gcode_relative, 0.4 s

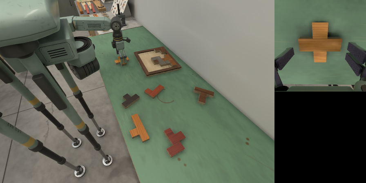R 473 260 35, 0 0 -100, 2 -100 0, 120. Base. Camera 270 -562 598, 24 62 -75, 92 -39 -2

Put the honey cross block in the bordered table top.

G91 G1 X0.0 Y0.0 Z-14.7
